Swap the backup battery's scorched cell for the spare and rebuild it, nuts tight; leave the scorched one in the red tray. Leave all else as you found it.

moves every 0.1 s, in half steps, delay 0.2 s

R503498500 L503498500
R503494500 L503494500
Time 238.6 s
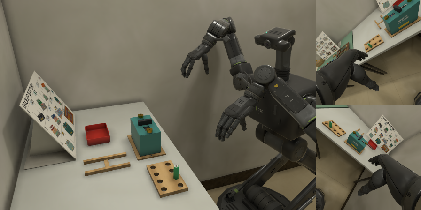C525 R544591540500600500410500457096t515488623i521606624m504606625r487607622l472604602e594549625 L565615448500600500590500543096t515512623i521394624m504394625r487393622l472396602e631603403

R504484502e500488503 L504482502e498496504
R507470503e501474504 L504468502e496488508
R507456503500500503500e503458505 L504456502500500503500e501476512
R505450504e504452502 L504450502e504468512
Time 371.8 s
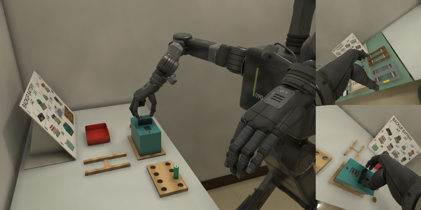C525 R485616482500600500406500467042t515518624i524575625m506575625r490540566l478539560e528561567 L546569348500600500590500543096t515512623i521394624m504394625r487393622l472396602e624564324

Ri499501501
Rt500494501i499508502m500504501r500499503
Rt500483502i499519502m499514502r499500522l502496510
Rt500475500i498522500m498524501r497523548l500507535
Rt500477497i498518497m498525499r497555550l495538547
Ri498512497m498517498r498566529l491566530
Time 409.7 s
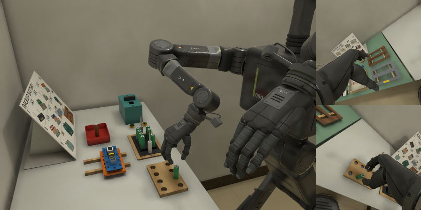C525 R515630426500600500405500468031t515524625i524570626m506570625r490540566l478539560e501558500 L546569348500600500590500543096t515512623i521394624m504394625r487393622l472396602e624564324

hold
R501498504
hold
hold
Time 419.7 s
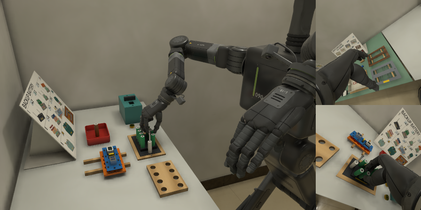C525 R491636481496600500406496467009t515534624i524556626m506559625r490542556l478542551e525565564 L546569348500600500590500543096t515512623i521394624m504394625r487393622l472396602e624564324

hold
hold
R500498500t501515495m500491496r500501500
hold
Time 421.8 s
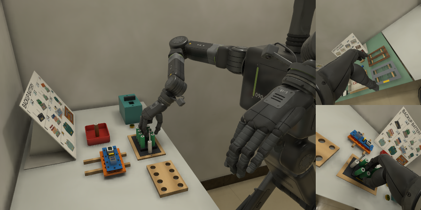C525 R491637481496600500406496467024t515527625i523567626m506567626r490541564l479539559e525566564 L546569348500600500590500543096t515512623i521394624m504394625r487393622l472396602e624564324

R500438500
R498422497
R479422480
R458438461502500499500e465470464
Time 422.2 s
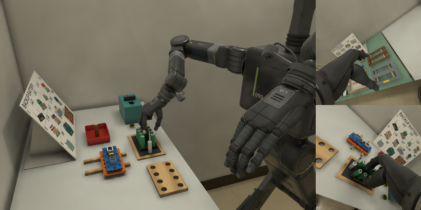C525 R491628481496600500406496467024t515528625i523566626m506567626r490541566l479539560e527563566 L546569348500600500590500543096t515512623i521394624m504394625r487393622l472396602e624564324

R437464441500498497500e448468443
R426486432500498497500e442472428
R422498430500500497500
R422498430499500498500
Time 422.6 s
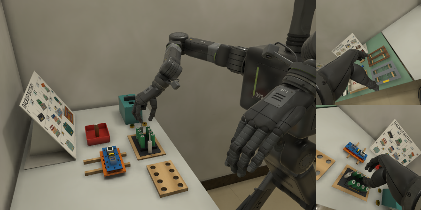C525 R482617472497600500406498467024t515528625i523566626m506567626r490541566l479539560e518557556 L546569348500600500590500543096t515512623i521394624m504394625r487393622l472396602e624564324

R423498432499500498500
R424502433499500498500
R430514439e465498422
R441532446
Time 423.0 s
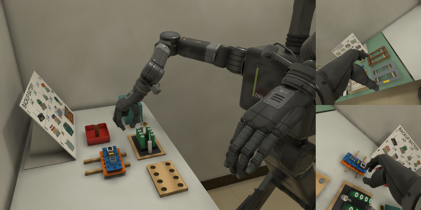C525 R466617458500600501406500466024t515528625i523566626m506567626r490541566l479539560e509556540 L546569348500600500590500543096t515512623i521394624m504394625r487393622l472396602e624564324

R462546466498500501500
R481554484
R496546498
R501532502
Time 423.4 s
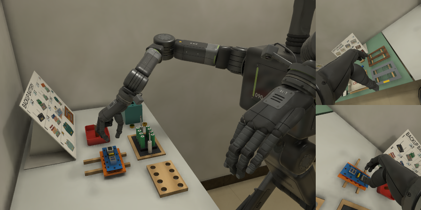C525 R455624448501600500406501466024t515528625i523566626m506567626r490541566l479539560e504559529 L546569348500600500590500543096t515512623i521394624m504394625r487393622l472396602e624564324

R502518503
R501506502500500500500
hold
hold
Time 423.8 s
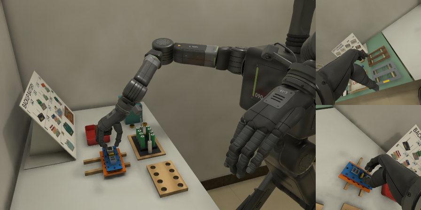C525 R455630448500600500406500466024t515528625i523566626m506567626r490541566l479539560e504561528 L546569348500600500590500543096t515512623i521394624m504394625r487393622l472396602e624564324

hold
hold
hold
R502496503
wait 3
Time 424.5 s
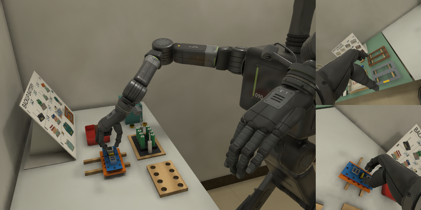C525 R455630448500600500406500467024t515528625i523566626m506567626r490541566l479539560e504561529 L546569348500600500590500543096t515512623i521394624m504394625r487393622l472396602e624564324

Rt500499500i500502500
Rt500491502i500512502m501506501r499500504l500499501
Rt500477502i499526502m500519502r499501526l501497513
Rt500467499i498530500m499527502r496526551l499509537
Rt501470496i498527496m498527499r497555550l495542546
Rm498522497r498556528l491561529
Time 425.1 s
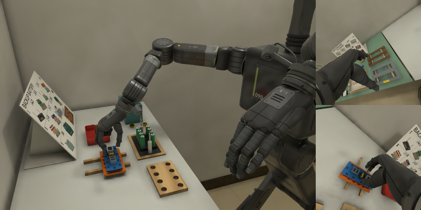C525 R455630448500600500406500467055t515512627i523586628m506579628r490539583l480536568e504561529 L546569348500600500590500543096t515512623i521394624m504394625r487393622l472396602e624564324

Rr501539505l494551506
Rr501519498l499525494
Rm500502500l500511495
Rr500504499
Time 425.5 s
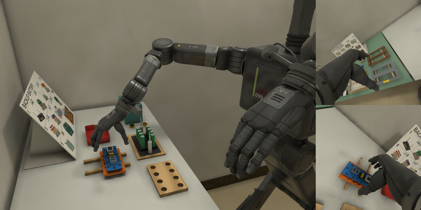C525 R455630448500600500406500466096t515488623i521606624m504605625r487600623l471597606e504561529 L546569348500600500590500543096t515512623i521394624m504394625r487393622l472396602e624564324

hold
hold
hold
hold
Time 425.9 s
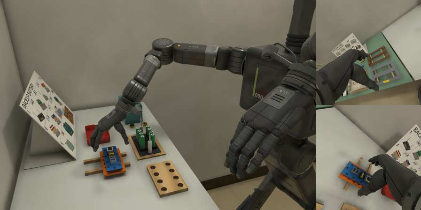C525 R455630448500600500406500467096t515488623i521606624m504607625r488607622l472604603e504561529 L546569348500600500590500543096t515512623i521394624m504394625r487393622l472396602e624564324

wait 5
R501512502t500501501i500499501m500499500r500499500
R500530500500502500500
R500548500
R498554501e496522488
R500554503500502500500e498522490
R501548502e498522490
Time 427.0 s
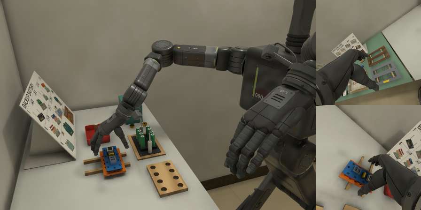C525 R455638447501600500406501467096t515489623i521605624m504606625r488606622l472604603e503565527 L546569348500600500590500543096t515512623i521394624m504394625r487393622l472396602e624564324

R503536500e498520490
R504526502e499514496
R501510502500500503500
hold
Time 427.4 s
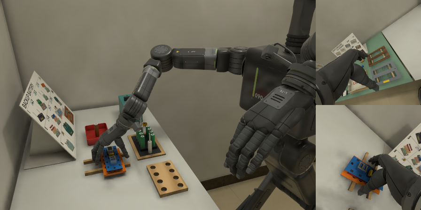C525 R455647447501600500405501468096t515489623i521605624m504606625r488606622l472604603e503569525 L546569348500600500590500543096t515512623i521394624m504394625r487393622l472396602e624564324

R501498502
hold
hold
Rt500504501i500491501m500495500r500495500l500496502
Rt500510501i500485501m500489500r500490500l501491504
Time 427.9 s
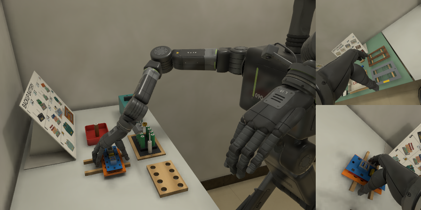C525 R454648447500600500405500468096t515489623i521605624m504606625r488606622l472604603e503570525 L546569348500600500590500543096t515512623i521394624m504394625r487393622l472396602e624564324

Rt500512501m500488500r500489500l501490505
Rt499511500i500495500m500489500r500490500l500496502
Rt499503500m500501500r500493500l499498501
Rt500511501i499493500m500501500
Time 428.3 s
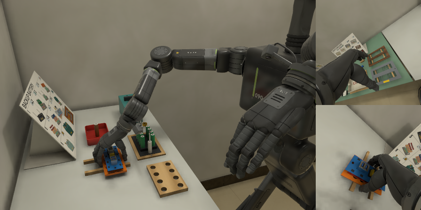C525 R454648447500600500405500468078t515500624i521592625m504593625r488593622l473593608e503570525 L546569348500600500590500543096t515512623i521394624m504394625r487393622l472396602e624564324

Rt501521501i499487500m500497500r500498500
Rt501526500i499485500m500494500r500497500
R501490502t501526499i500483500m500493500
R501478502t501527499i500482500l501497501
